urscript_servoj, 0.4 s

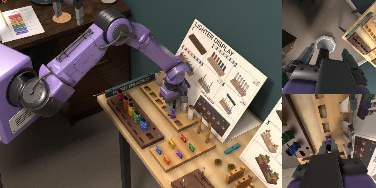R joints 125 15 -18 86 22 -44 -83, 515 -443 57, 0 0 -100, 90 -44 1, 17. L joints 151 -3 36 84 8 -84 66, 491 17 324, 0 0 -100, 4 -100 0, 94. Torso joints 741. Base. Camera -503 -968 1225, 60 40 -69, 55 -84 0
servoj([2.1763, 0.2601, -0.3114, 1.5027, 0.3785, -0.7624, -1.4512]) # right
rq_move(209) # right
servoj([2.6279, -0.0483, 0.6324, 1.4681, 0.1461, -1.4631, 1.1447]) # left
rq_move(0) # left
set_torso([0.741])
set_base([0.000, 0.000, 0.0000])

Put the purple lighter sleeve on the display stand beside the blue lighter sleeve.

servoj([2.4252, 0.2052, -0.3921, 1.7310, 0.3749, -0.7883, -1.4727]) # right
rq_move(255) # right
servoj([2.6296, -0.0482, 0.6331, 1.4687, 0.1468, -1.4641, 1.1456]) # left
set_base([0.000, 0.000, -0.0002])
